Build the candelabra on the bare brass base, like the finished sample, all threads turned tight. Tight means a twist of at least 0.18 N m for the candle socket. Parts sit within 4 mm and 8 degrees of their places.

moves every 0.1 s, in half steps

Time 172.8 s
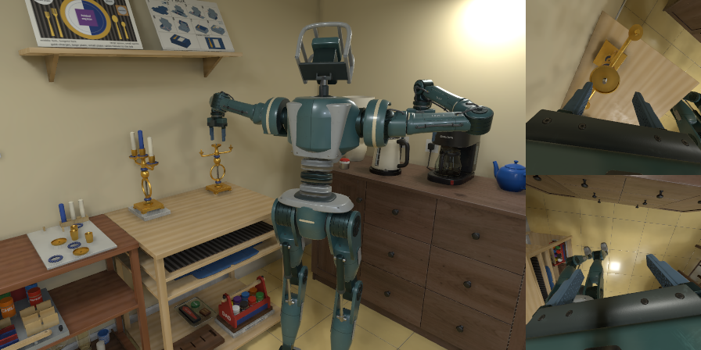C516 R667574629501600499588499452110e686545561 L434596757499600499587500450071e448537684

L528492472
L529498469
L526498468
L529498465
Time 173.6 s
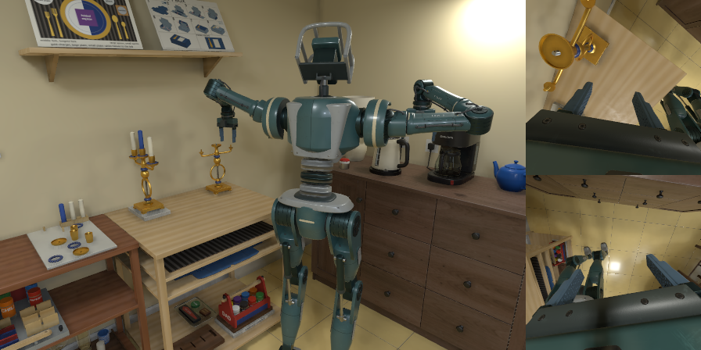C516 R667575629501600499588499452110e686545561 L451595738499600500587501450071e445519666

L572500422
L570500423
L568498426
L562498434
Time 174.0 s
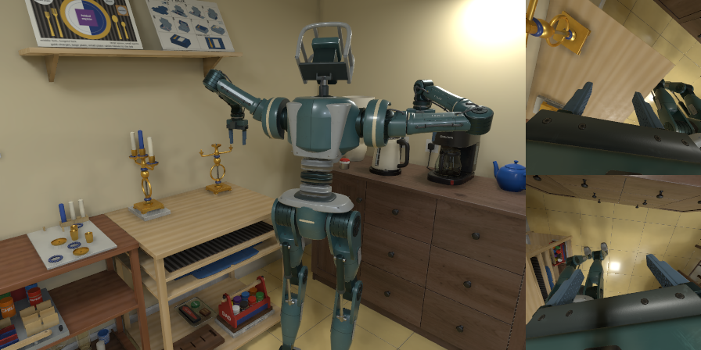C516 R667575629501600499588499452110e686545561 L466595722499600500587501450071e447510656

L546500449
L530500466
L516500483
hold
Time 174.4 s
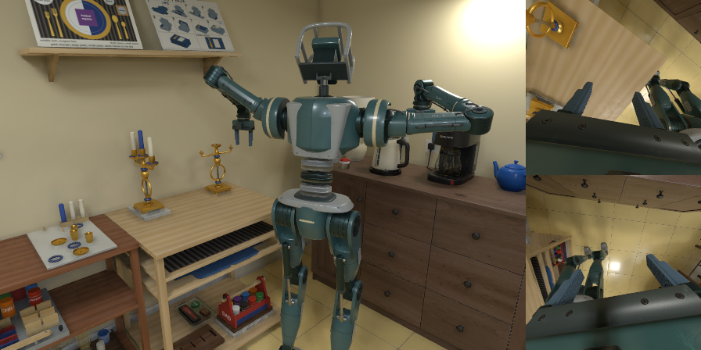C516 R667575629501600499588499452110e686545561 L473595714499600500587501450071e449507651

hold
hold
hold
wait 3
B498501501
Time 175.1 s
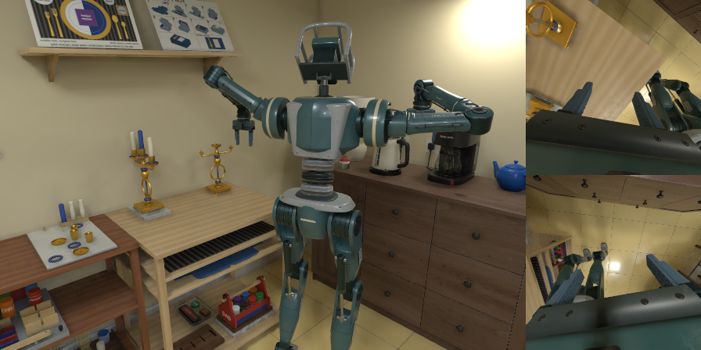C516 R667575629501600499588499452110e686545561 L473595713500600500587500450071e448507652

B493504502
L497500499 B486507504
B478511506
B471515509
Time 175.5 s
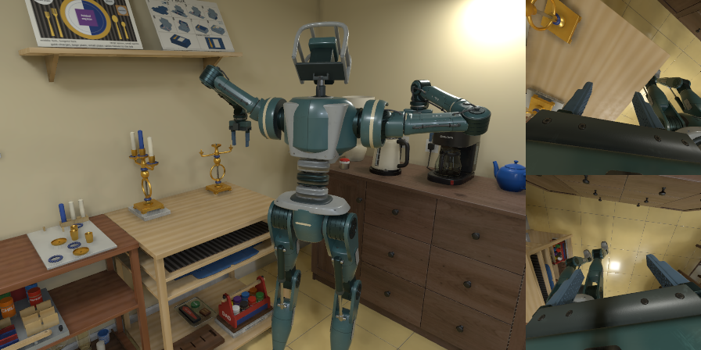C516 R662575627501600499588499453110e681545559 L467595709499600499587500451071e443507647

B464519511
B458523513
B453525514
B448527516
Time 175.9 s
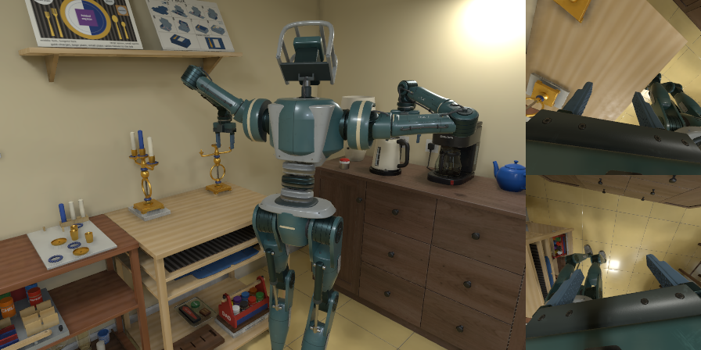C516 R644575620501600499590499456110e667545553 L447595695499600499589500454071e425507632

B444529517
B440531518
B438532519
B436533519
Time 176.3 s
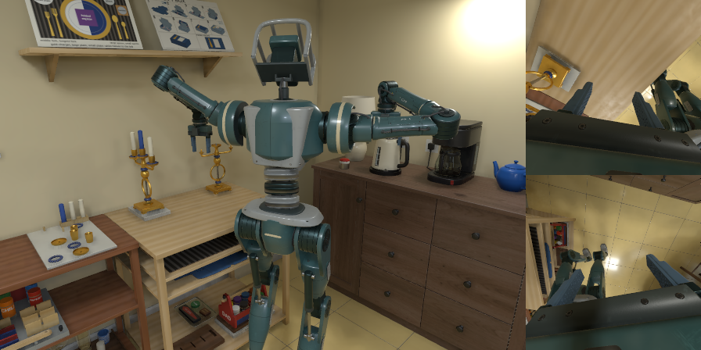C516 R620575608501600499592499461110e646545543 L419595673500600499591500459071e401507609

B436534519
B436533519
B437532519
B439531519
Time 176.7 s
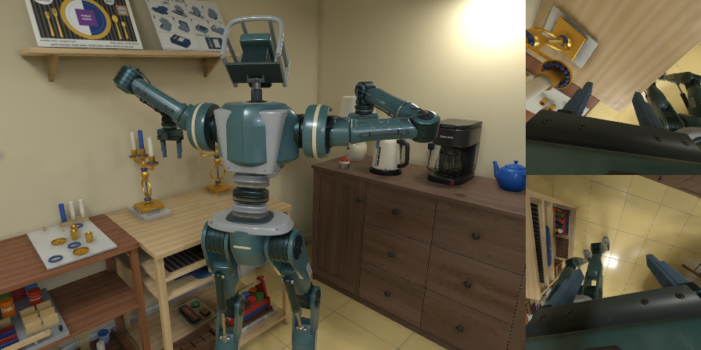C516 R595574594501600499594499466110e624545530 L390595647500600499593500465071e376507582

B442530518
B446528517
B451526515
B456523513
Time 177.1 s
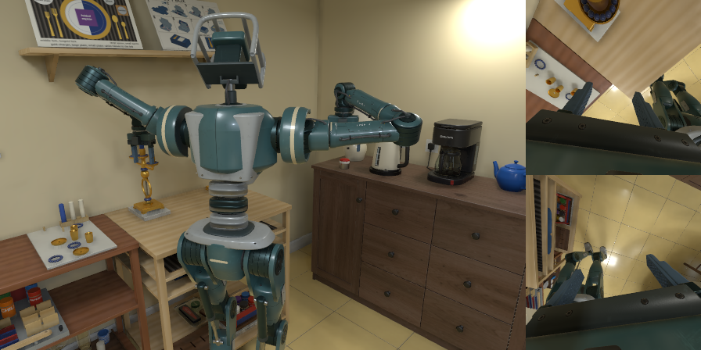C516 R573574581501600500596499471110e606545519 L366595624500600500595500469071e355507558

B462520511
B468517510
B475513508
B483509505
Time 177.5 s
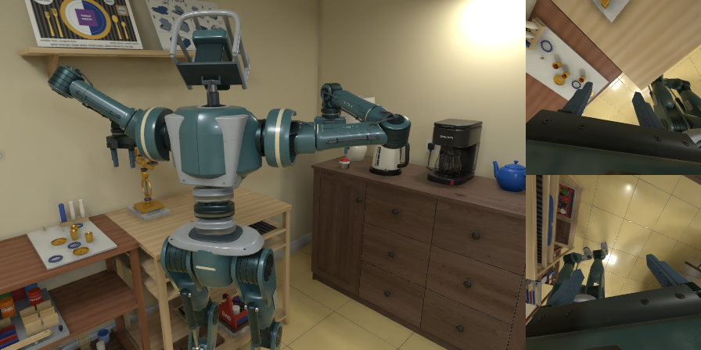C516 R562574573501600500597499474110e595545511 L354595610500600500596500472071e343507543

B491505503
hold
hold
hold
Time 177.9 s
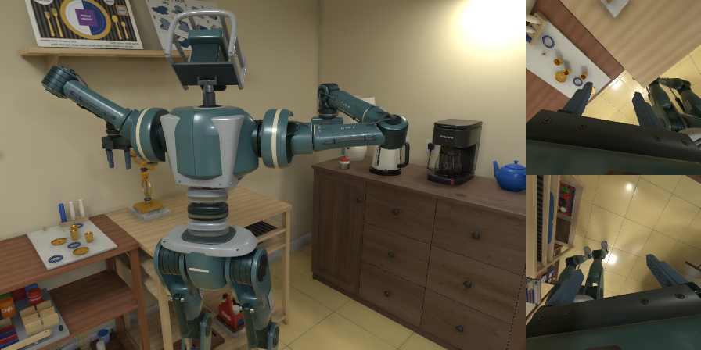C516 R559575571501600500597499475110e594545510 L351595607500600499596500473071e342507541

hold
hold
L488514495500494500474
L475532491500486500500
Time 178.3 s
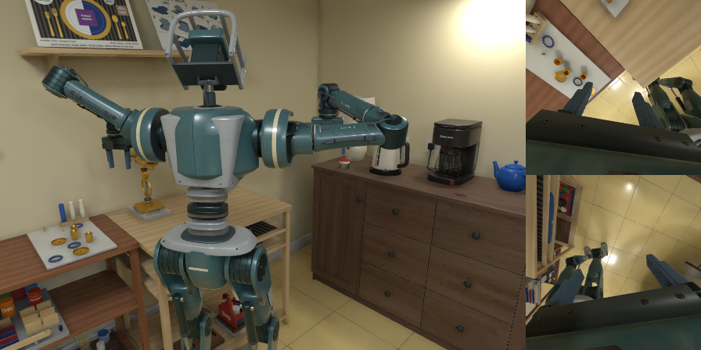C516 R559575571501600500597499475110e594545510 L350596606500600499597500474067e342507541

L459552483500476500500
L448566478500470500500
L439576473500466500500
L436580472500464500500
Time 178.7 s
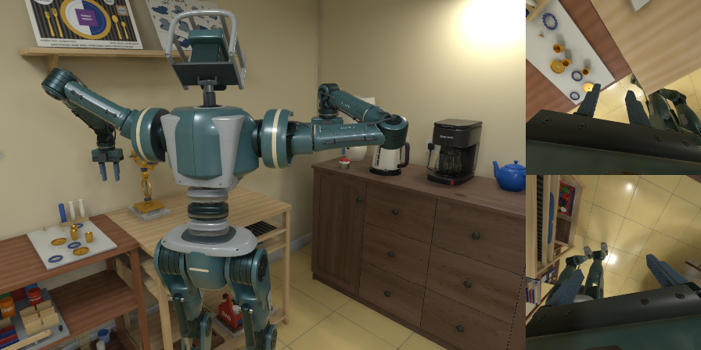C516 R559575571501600500597499475110e593545510 L339610602500600499600500495045e340509542

L436582472501464502500
L434580473501464502500
L436580472500464500500
L439582473500466500500
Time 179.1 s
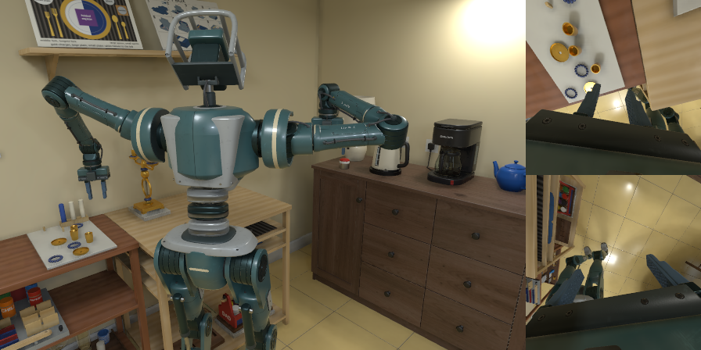C516 R559575571501600500597499475110e593545510 L326627596500600499598500521045e336516547

L445588477501470502500
L452592482501474502500
L466592486501480502500
L477586491500486500500
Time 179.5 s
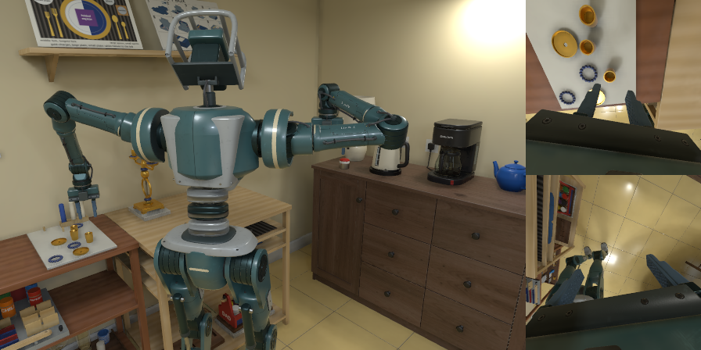C516 R559575571501600500597499475110e593545510 L316644592500600500592500538045e331529554

L488568495
L495548498501498502500
L499524498
hold
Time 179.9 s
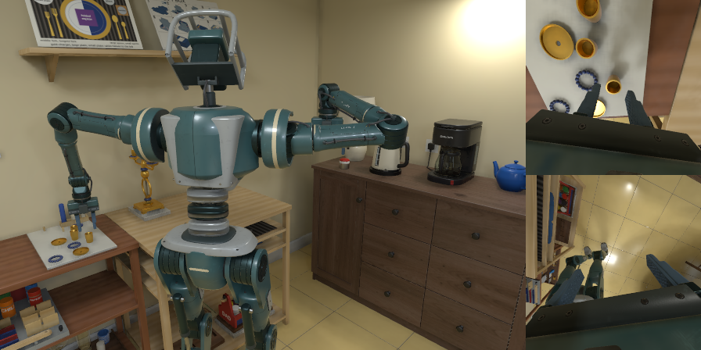C516 R559575571501600500597499475110e593545510 L314657591500600500591500543045e330537558

hold
hold
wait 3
L501500502
hold
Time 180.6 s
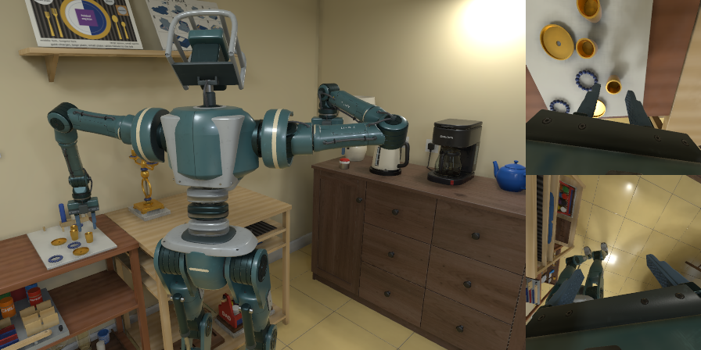C516 R559575571501600500597499475110e594545510 L314657591499600500591501542045e330537558

hold
hold
L500518500
L500536500
L503540501
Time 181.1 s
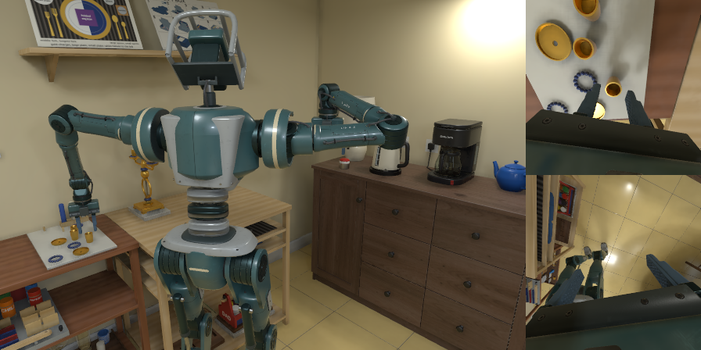C516 R559575571501600500597499475110e593545510 L314661591500600500591500542045e330540560

L500532500
L500518500
hold
hold
hold
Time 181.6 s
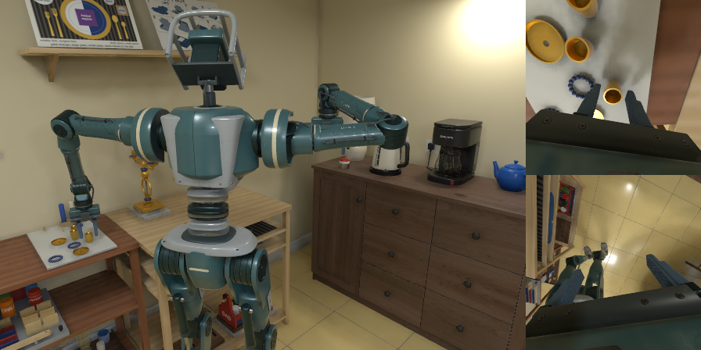C516 R559575571501600500597499475110e593545510 L314665591499600500591501542045e330543561

L500500500499500498473
hold
L500500500500500500500
hold
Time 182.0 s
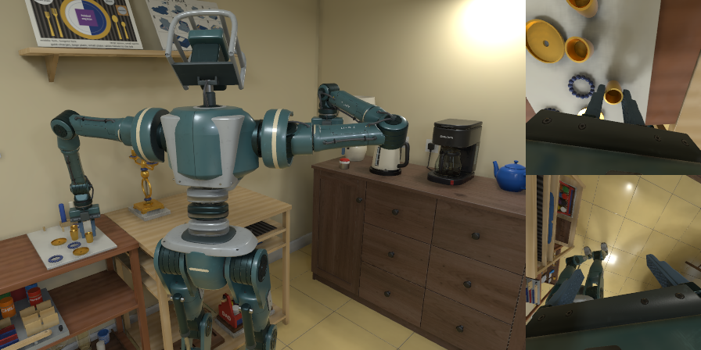C516 R559575571501600500597499475110e593545510 L314665591500600500591500542030e330543561

hold
hold
L500488500
L500468500
L500442500
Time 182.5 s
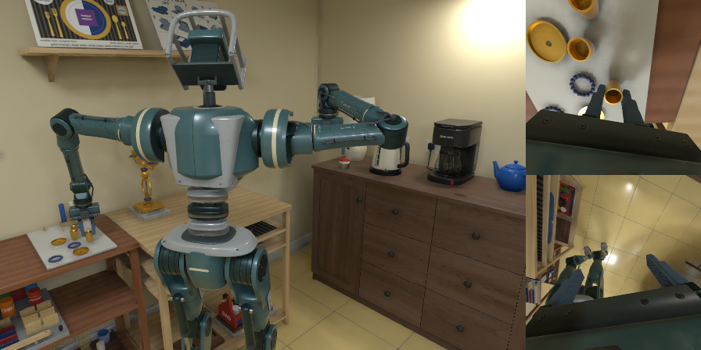C516 R559574571501600499597499475110e593545510 L314664591500600500591500542030e330541560

L500416500e505438461
L501396502
L504388503500498500500
L510390506500492500500
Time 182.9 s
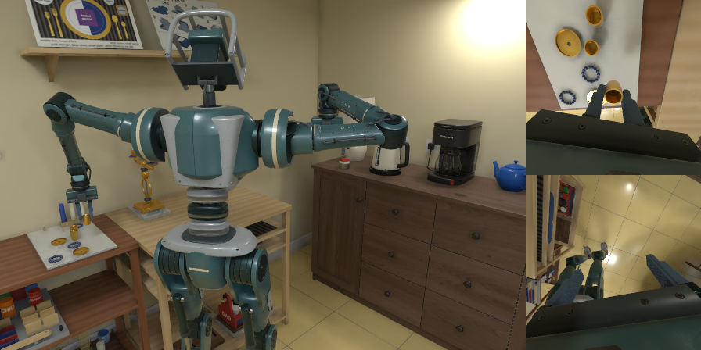C516 R559574571501600500597499475110e593545510 L314645591499600500590501543030e332526552

L521392514500484500500
L533398524499478498500
L543406531499470498500
L550420535500464500500e525456492
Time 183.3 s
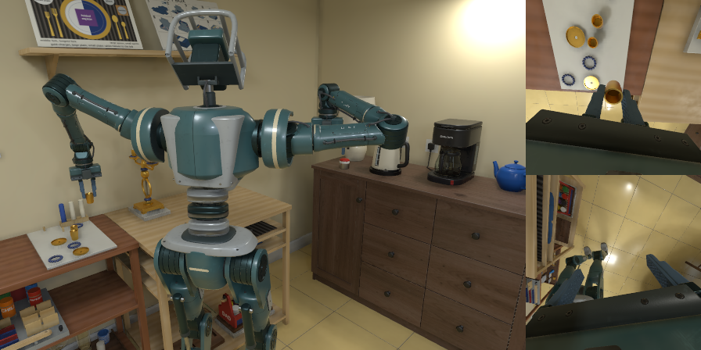C516 R559575571501600499597499475110e593545510 L321620596500600500582500557030e338512546

L552430538500462500500e524462499
L552438538500462500500
L552440538500462500500
L552440538502462499500
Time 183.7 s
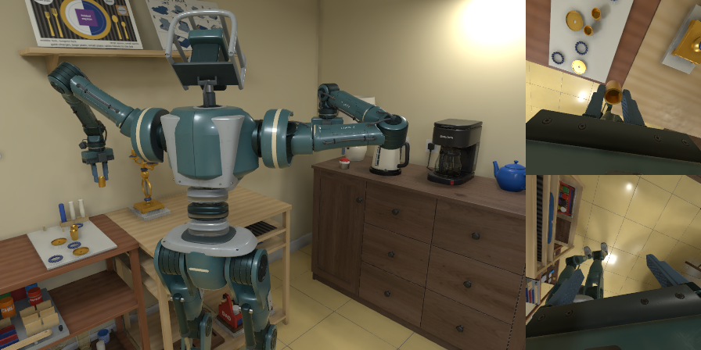C516 R559575571501600499597499475110e593545510 L330608603499600499566501575030e344503548

L552440538501462497500
L551442537499462498500
L550446535500464500500e517482507
L543454530500470500500e501498497
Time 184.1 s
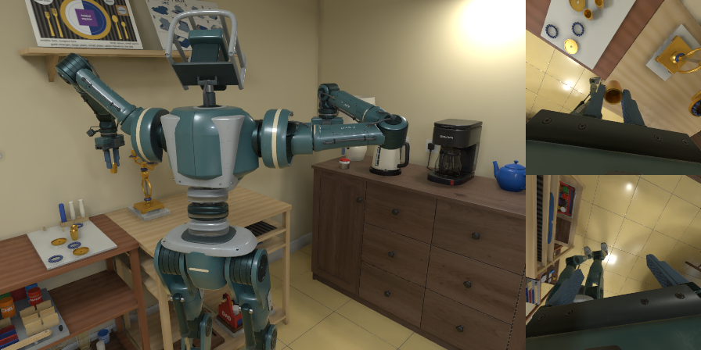C516 R559575571501600499597499475110e593545510 L343594612499600500540501592030e349498550

L530466523502478499500e489510492
L515480512502488499500e490510494
L507492505500494500500e495506496
L503498501e498502501
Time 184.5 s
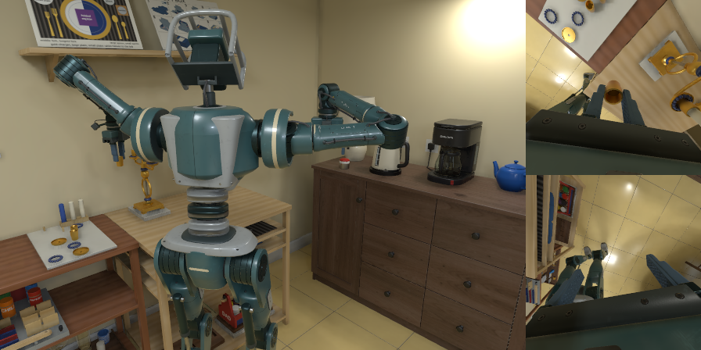C516 R559575571501600499597499475110e593545510 L347589615499600500530500596030e347499549

hold
hold
B502499500
B507496498
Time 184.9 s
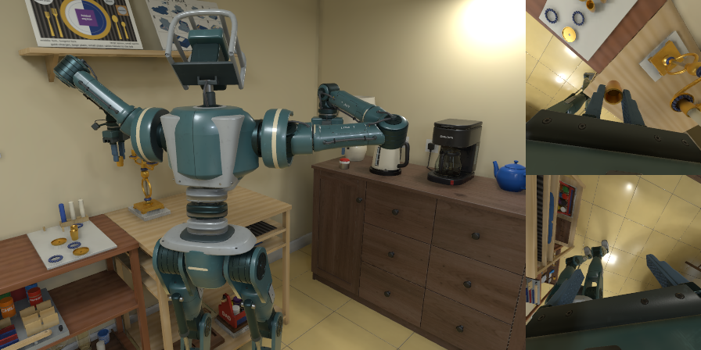C516 R559574571501600500597499475110e594545510 L347589615499600500529500596030e348499549

B514492496
B521488494
B529485492
B535481490
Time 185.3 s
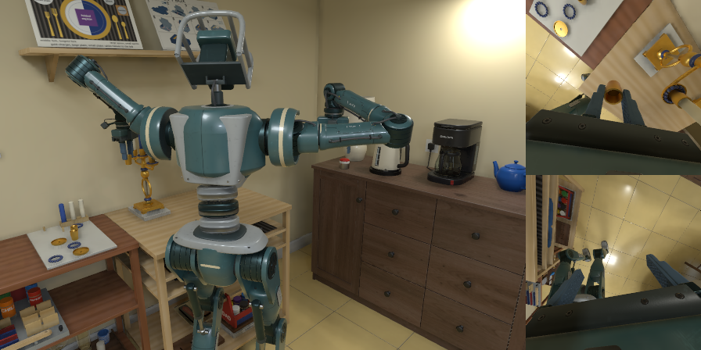C516 R566574576501600500596499473110e600545515 L355589624499600500531500595030e354499558

B541477489
B547474487
B552472486
B555470485
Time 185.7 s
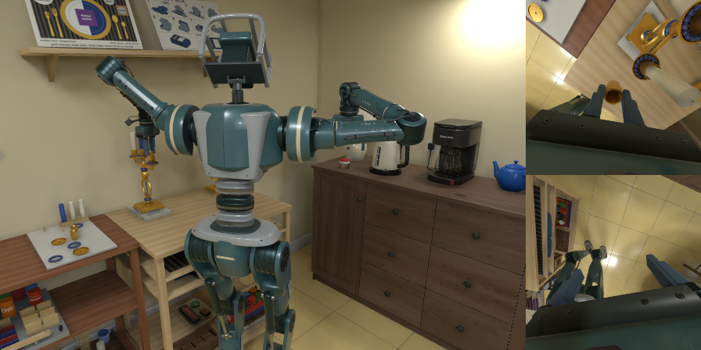C516 R583574588501600500595499469110e615545526 L374589644499600500535500594030e371499578

B558467484
B561466483
B562465482
B563465482
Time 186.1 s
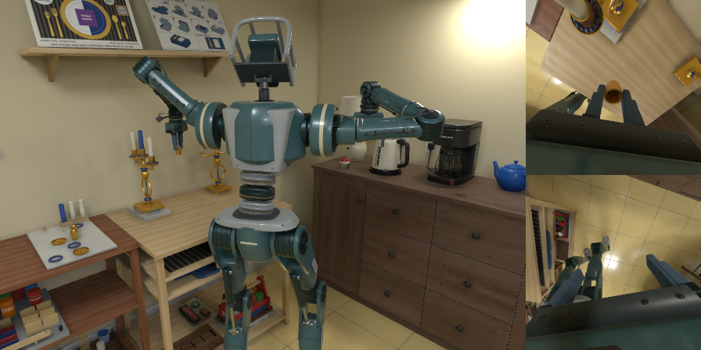C516 R607575603501600499594499465110e635545539 L401589669499600500539500592030e395499603

B563465482
B562465483
B560466483
B557468484
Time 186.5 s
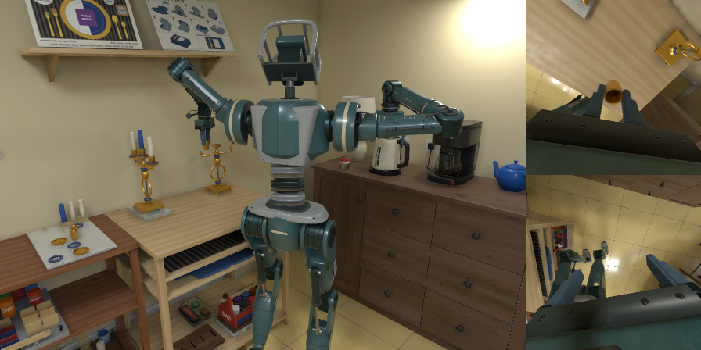C516 R633575617501600499592499460110e657545551 L430589694499600500544501590030e420499628

B554471485
B550473487
B544475488
B538478489
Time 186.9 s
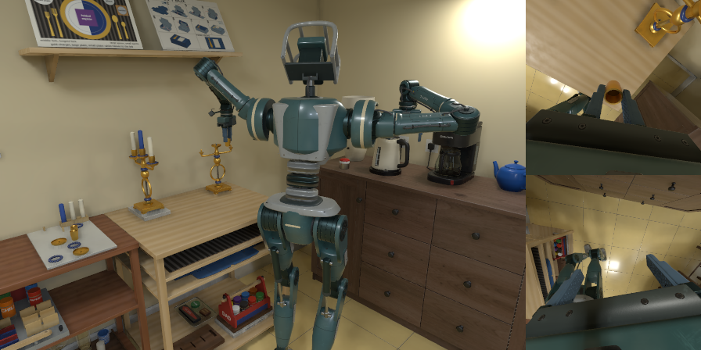C516 R653575628501600499590499456110e675545561 L454589712499600500548501588030e442499647

B532482491
B526486493
B519490495
B512494496
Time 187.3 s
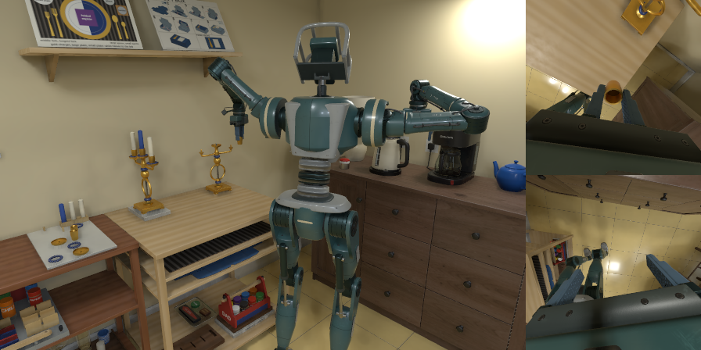C516 R664575633501600499589499454110e685545566 L467589721499600500549501587030e454499657

hold
hold
hold
hold
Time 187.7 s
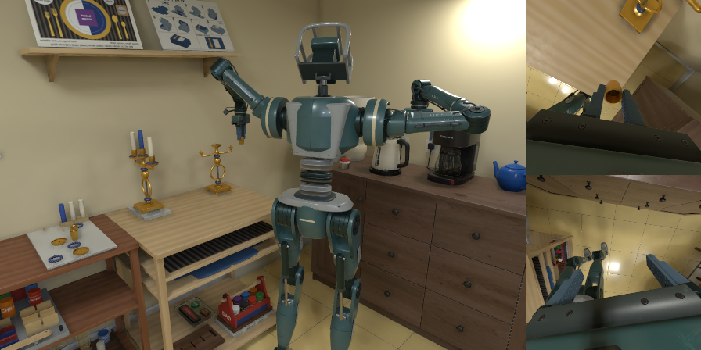C516 R666574633501600499589499454110e686545566 L469589723499600500550500587030e455499658

hold
L489500513
L472500528
L454500546
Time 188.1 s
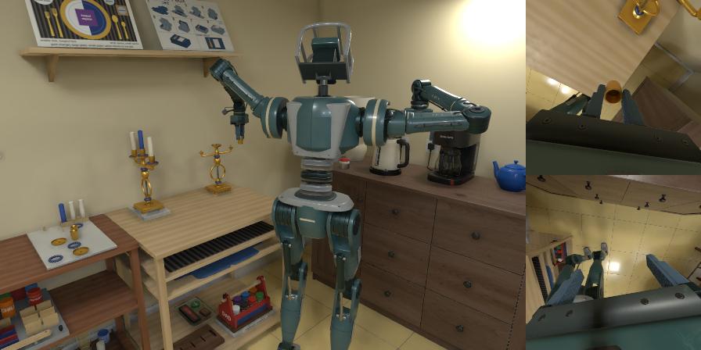C516 R666575633501600499589499454110e686545566 L466589726499600500550500587030e454500660

L444498561
L435498570
L430500573
L429500576
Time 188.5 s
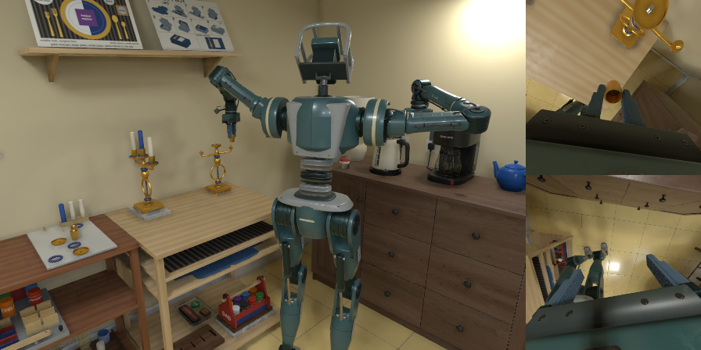C516 R666575633501600499589499454110e686545566 L453589739500600499550501587030e451509669

L429500576
L431500575
L433500571502500499500
L438508559
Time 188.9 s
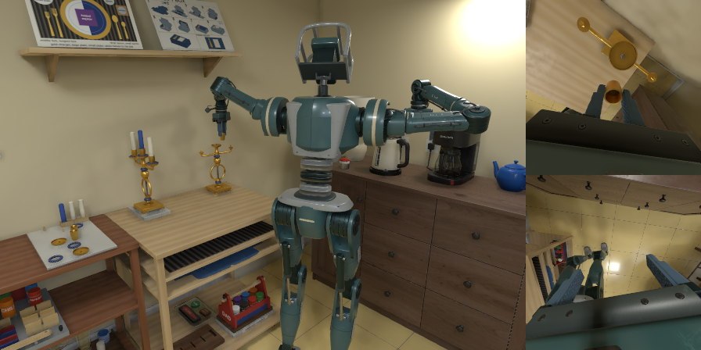C516 R666575633501600499589499454110e686545566 L439589755500600500550500587030e451521682

L444518545
L463526528
L481526515
L494516505
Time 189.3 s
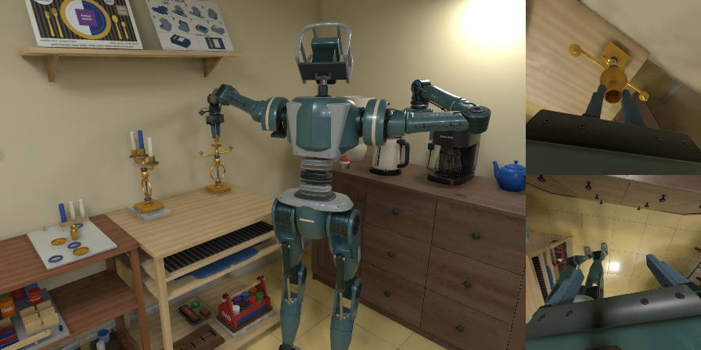C516 R666575633501600499589499454110e686545566 L430593761500600500550500587030e454529691

hold
L501500502
hold
hold
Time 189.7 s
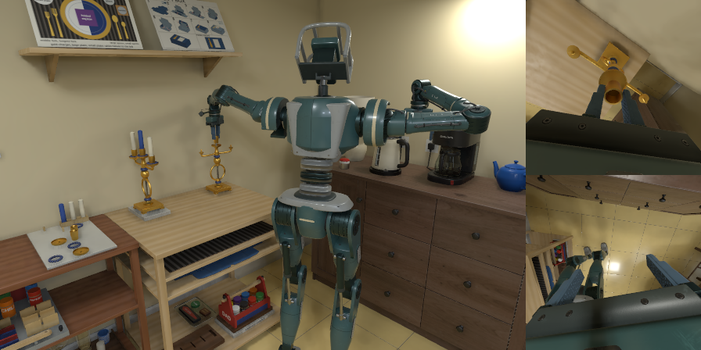C516 R666575633501600499589499454110e686545566 L430595762500600500550500587030e454529691

L500504500
L499510498
L499514498
L500514500
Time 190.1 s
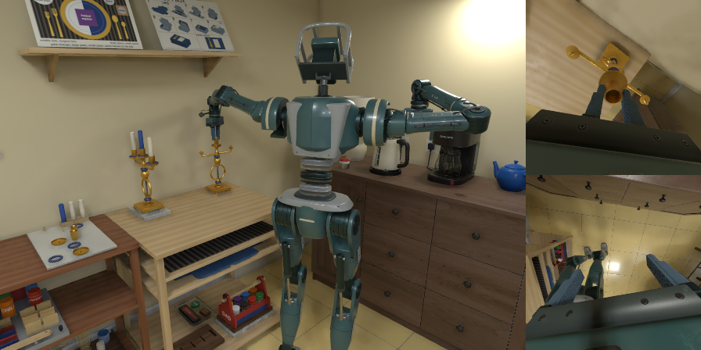C516 R666575633501600499589499454110e686545566 L430597762500600500550500587030e454530691

L500510500
hold
hold
L500502500500544500500
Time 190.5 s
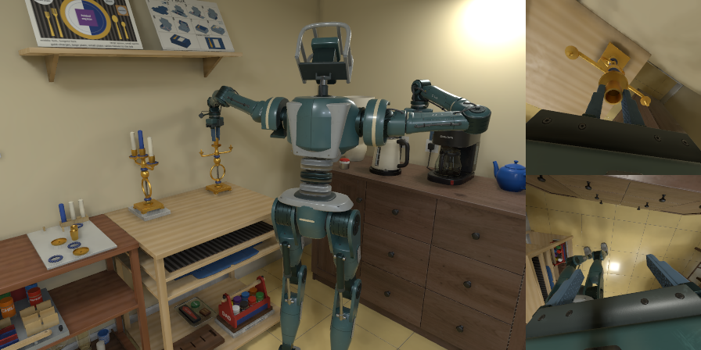C516 R666575633501600499589499454110e686545566 L430598762500600500553500585030e454530692

L500502500500590500500
L500502500500610500500
L500502500500612500500
L500502500500612500500
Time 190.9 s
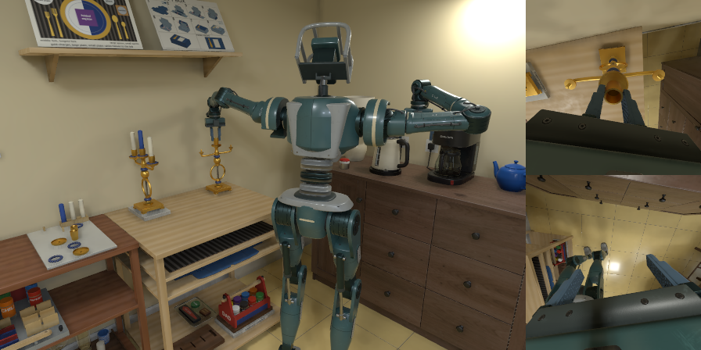C516 R666575633501600499589499454110e686545566 L430598762500600500598500522030e453532691

L500502500502612499500
L500502500502612499500
L500502500502612499500
L500502500500612500500
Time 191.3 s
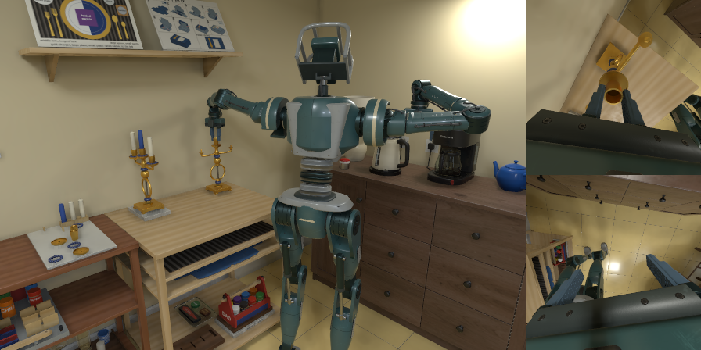C516 R666575633501600499589499454110e686545566 L430598762500600500583500444030e452533690

L500502500500612500500
L500502500502612499500
L500502500502612499500
L500502500501612502500
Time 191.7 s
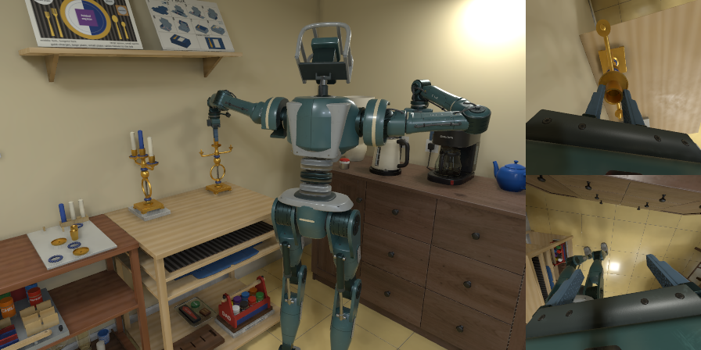C516 R666575633501600499589499454110e686545566 L430598762500600500526500403030e452535690

L498500501501612502500
L498500501502612499500
L498500501502612499500
L498500501500612500500
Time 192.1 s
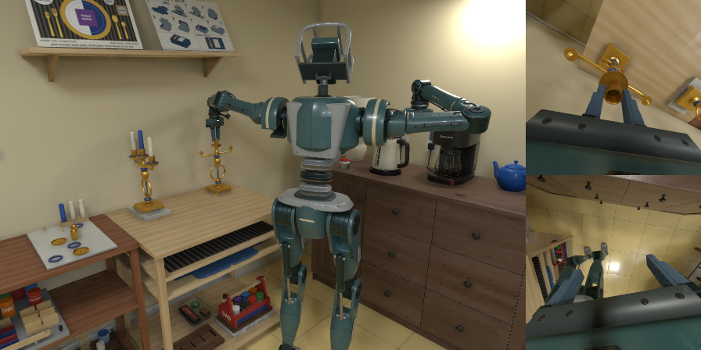C516 R666575633501600499589499454110e686545566 L430598762500600500439500421030e451536690

L498500501500604500500
L498500501502566499500
L498500501502526499500
hold
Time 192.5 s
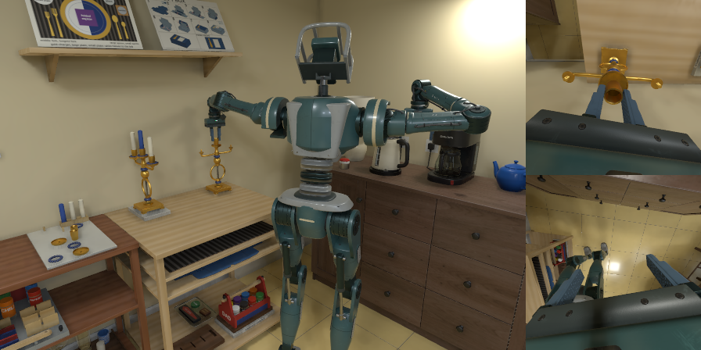C516 R666575633501600499589499454110e686545566 L430598762500600500413500451030e451536690

hold
L498500501500454500510
L498500501500408500506e499502498
L501500502500386500500
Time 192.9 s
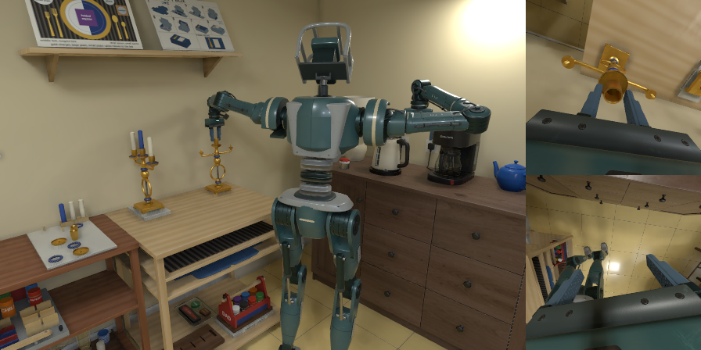C516 R666574633501600499589499454110e686545566 L429598762500600500432500426038e451536690

L502502499500386500500
L500500500500388500500
L500500500502388499500
L501500502500386500500
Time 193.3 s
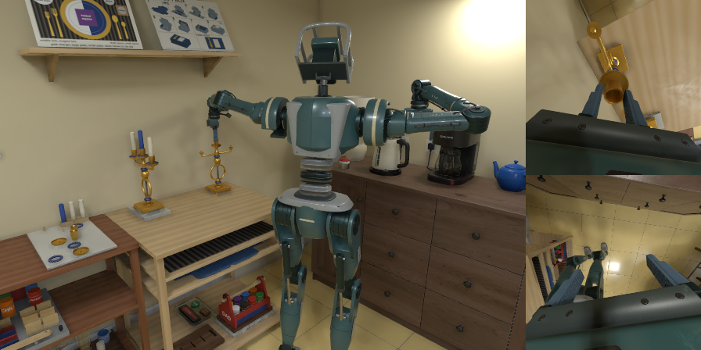C516 R666575633501600499589499454110e686545566 L430598762500600500519500402036e451535690

L503500501500386500500
L500498500500386500500
L500500500500386500500
L500500500500386500500e501498502
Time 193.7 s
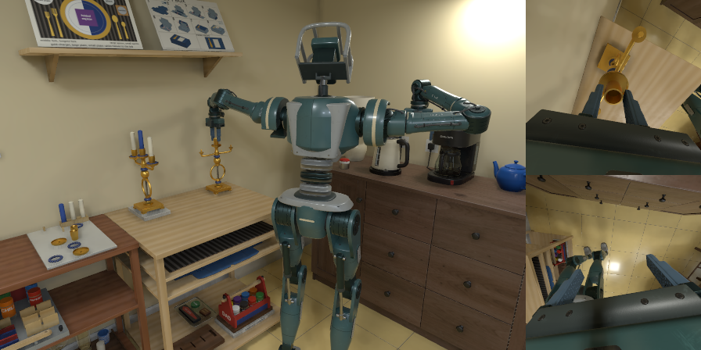C516 R666575633501600499589499454110e686545566 L430598762500600500579500439036e452533690

L500500500500388500500
L500500500499388498500
L500500500499388498500
L500500500500386500500
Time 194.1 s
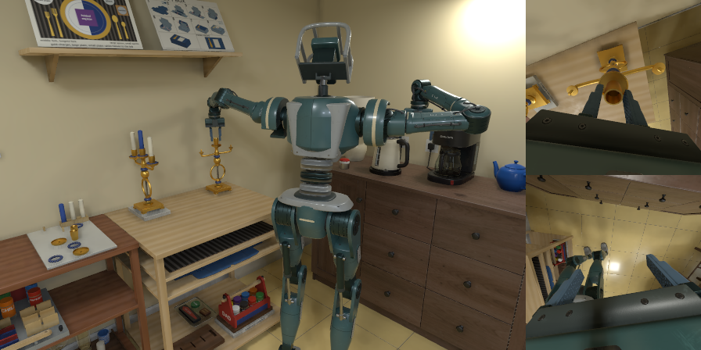C516 R666575633501600499589499454110e686545566 L430598762500600500596500527036e453533691

L500500500500386500500
L500500500500386500500
L500500500498388501500
L501500502498388501500
